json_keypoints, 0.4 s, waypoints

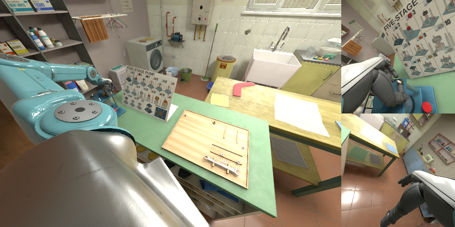R 371 -450 1142, 0 0 -100, 97 -24 0, 96, tips 15 -12 123, 21 106 124, 4 106 125. L 158 808 1018, 0 0 -100, -60 -80 0, 13, tips 17 -27 106, 17 -67 107, 6 -44 74. Base. Head 53 45. Camera 89 65 1459, 43 57 -70, 80 -60 0
{"right": {"points": [371.5, -449.9, 1262.3, 314.8, -436.0, 1142.5, 427.2, -464.4, 1142.1], "thumb": [15.0, -12.0, 123.1], "index": [21.2, 105.6, 124.3], "middle": [4.0, 106.3, 125.3]}, "left": {"points": [158.4, 807.6, 1138.4, 148.2, 794.6, 1018.4, 168.0, 821.3, 1018.4], "thumb": [17.2, -27.1, 106.5], "index": [17.3, -67.0, 107.4], "middle": [6.5, -43.7, 73.8]}, "base": [0.0, 0.0, 0.000], "head": [0.922, 0.779]}

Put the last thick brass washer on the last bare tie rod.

{"right": {"points": [371.4, -449.9, 1262.2, 314.6, -436.0, 1142.4, 427.1, -464.4, 1142.0]}, "left": {"points": [158.4, 807.6, 1161.1, 148.1, 794.4, 1041.1, 168.2, 821.6, 1041.1], "thumb": [17.1, -27.2, 106.5], "index": [17.0, -67.0, 107.3], "middle": [6.5, -43.7, 74.1]}, "base": [-0.1, 0.1, 0.000]}
